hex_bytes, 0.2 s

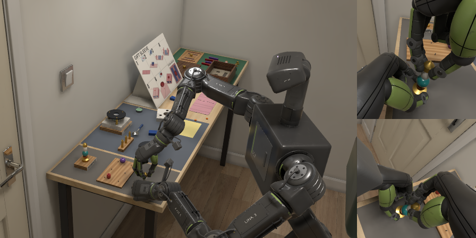R -43 1014 1353, 1 100 -2, -95 1 -31, 9, tips 15 34 124, 24 55 125, 7 62 126, -10 41 57, -22 41 52. L -46 1079 1348, 5 70 71, 99 3 -10, 13, tips 19 -28 124, 15 -66 125, 6 -45 63, -10 -43 56, -22 -42 51. Base. Camera 1094, 4 49 87, 100 -8 0

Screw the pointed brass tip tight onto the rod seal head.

80080080080080081BD878017BB80480C8408088018458058008008007FF7F47FE8167F57EC800800800D1F8018458037FC7C2805800800800800800800800800800800800800
